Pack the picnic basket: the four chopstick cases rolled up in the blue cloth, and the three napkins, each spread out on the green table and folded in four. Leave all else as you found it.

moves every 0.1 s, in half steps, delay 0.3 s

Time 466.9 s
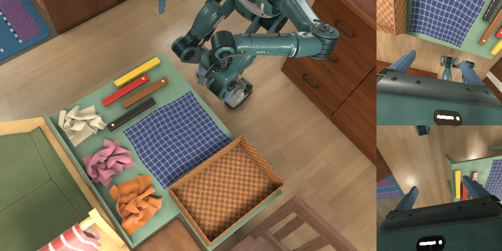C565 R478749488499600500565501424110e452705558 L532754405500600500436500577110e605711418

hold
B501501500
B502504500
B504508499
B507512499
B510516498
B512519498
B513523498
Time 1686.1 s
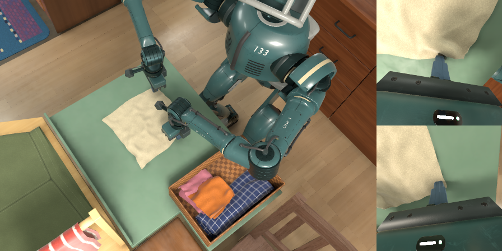C565 R481803429500600500454500589000e459724497 L503802380500600501580500560000e560732333

hold
L504506498
L506506495
L508504493
L509504494
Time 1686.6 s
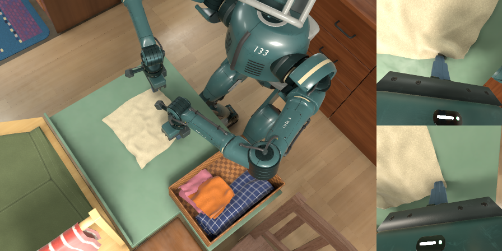C565 R481803429500600500454500589000e459724497 L503802380500600500580500560000e560732334

L509504494
L508506493
L508506493
L509506494
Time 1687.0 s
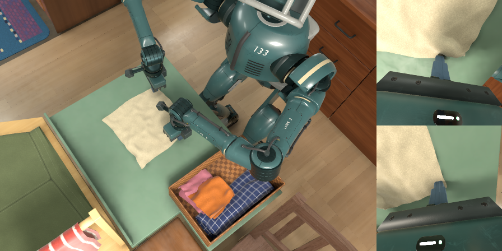C565 R481803429500600500454500589000e459724497 L505802379500600500580500560000e561732333

L509506494
L509504494
L510506493
L509506494
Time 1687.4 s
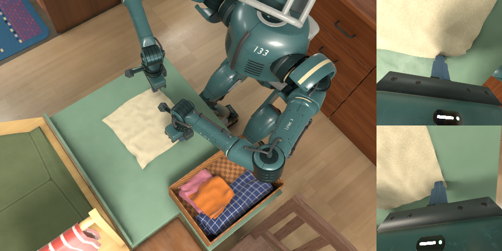C565 R481803429500600500454500589000e459724497 L506802378499600500580500560000e563732332

hold
L504506498
hold
hold
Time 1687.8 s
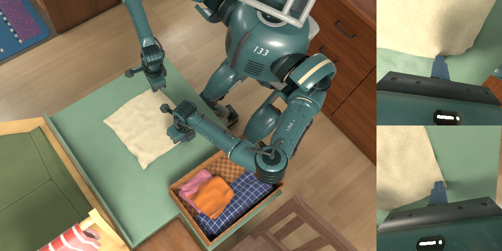C565 R481803429500600500454500589000e459724497 L507802377499600500580500560000e564732331

R499500502501504498500 L501500498
R499492502501506498500 L501492498
R497478500501510498500 L498478499
R494466498502516501510 L497468498500500500510
R489470495502526501506 L494472495500500500506
R487480491500534500508 L492482494501500498505
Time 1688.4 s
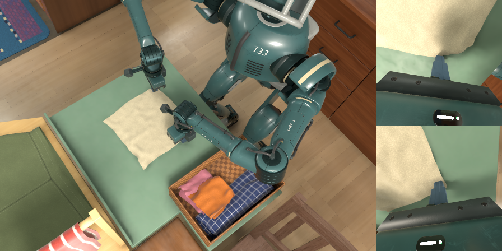C565 R481802429501600500456500590000e459724497 L508802376500600500580500560000e565732330

R483486490500536500500 L489488495
R479488487500536500506 L488490493500498500507
R479492485500536500500 L488492493
R477494483500536500505 L488496493498498499504
